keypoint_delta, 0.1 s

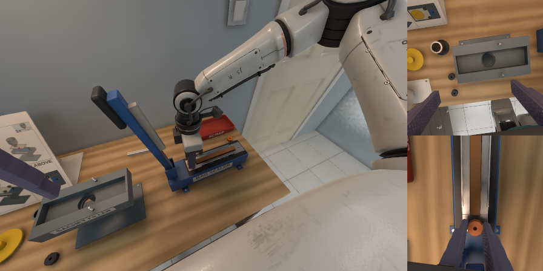R -47 423 267, -4 100 -2, 27 -1 -96, 26. L -338 246 66, 0 100 0, 91 0 41, 128. Base. Head -24 47. Camera 518, 0 73 68, 100 0 0

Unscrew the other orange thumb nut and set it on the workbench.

R500497500507501475493501525 L500500500 B500500500 E499499
